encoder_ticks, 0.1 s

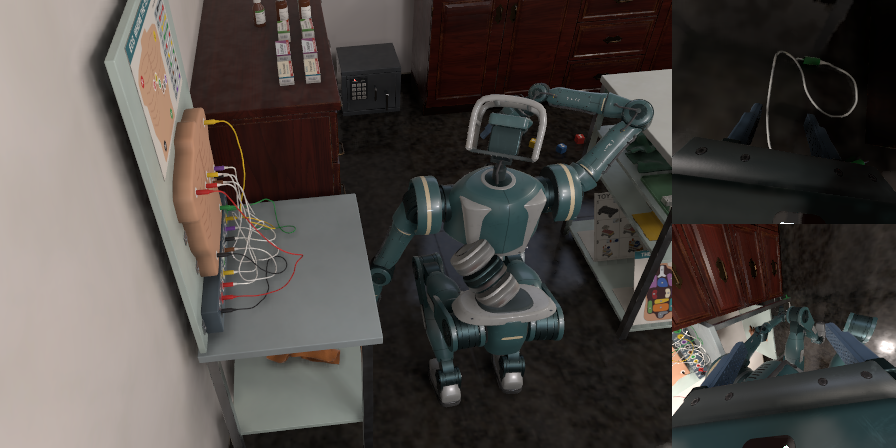R joints -25 131 53 120 -23 60 -142, 324 -87 807, -5 60 -80, 17 -79 -59, 110. L joints 4 25 -111 17 15 -29 5, 60 530 37, 0 60 -80, 100 0 0, 60. Torso joints 11. Base. Camera -1342 558 2028, 73 -4 -68, -9 -100 -4
1758,3541,2649,3410,1783,2726,430,110,2094,2329,784,2245,2221,1720,2105,60,11,0,0,2048

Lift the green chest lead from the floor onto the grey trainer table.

1758,3541,2649,3410,1783,2726,430,110,2094,2333,792,2252,2232,1726,2102,49,11,0,0,2048
